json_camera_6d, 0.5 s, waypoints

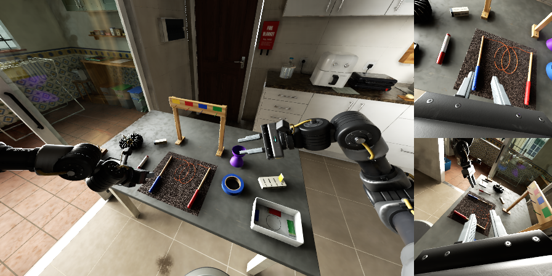R 128 30 491, -87 20 45, -7 -96 29, 31. L -269 161 624, 19 21 96, 96 16 -23, 38. Base. Camera 663, 0 -76 -65
{"right": {"position": [0.128, 0.030, 0.491], "rotation": [-0.484, -0.218, -0.847, -0.068, -0.956, 0.286], "gripper": 0.031}, "left": {"position": [-0.269, 0.161, 0.624], "rotation": [0.205, -0.964, 0.171, 0.960, 0.163, -0.228], "gripper": 0.038}, "base": [0.000, 0.000, 0.000]}

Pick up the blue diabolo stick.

{"right": {"position": [0.106, 0.043, 0.518], "rotation": [-0.505, -0.131, -0.853, -0.116, -0.969, 0.218], "gripper": 0.031}, "left": {"position": [-0.278, 0.202, 0.685], "rotation": [0.204, -0.963, 0.175, 0.966, 0.170, -0.194], "gripper": 0.038}, "base": [0.000, 0.000, 0.001]}
